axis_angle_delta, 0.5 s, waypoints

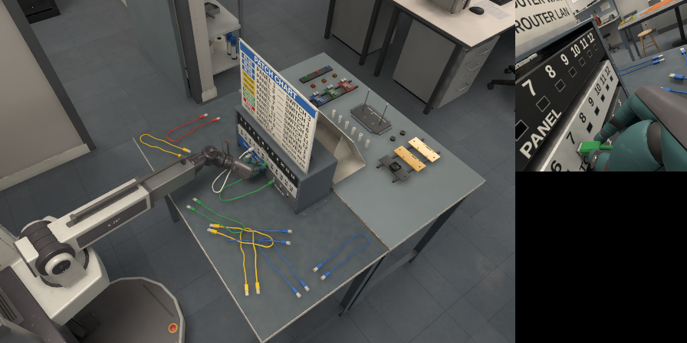R 851 -185 132, 87 -22 -43, -26 -97 -3, 0, tips 14 42 120, 16 64 123, 7 33 70, -8 28 64, -17 31 56. Base. Camera 117 -821 1400, 44 40 -80, 67 -74 0

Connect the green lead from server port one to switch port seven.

position: -0.5 -0.1 0.2; rotation: 0.05 0.56 -0.83 0.1; gripper: 0.8; thumb: 0.1 -1.6 0.1; index: -0.1 0.4 0.0; middle: -0.1 0.3 1.6; ring: -0.1 0.3 1.1; little: 0.0 0.1 1.0
base: 0.0 0.0 0.0
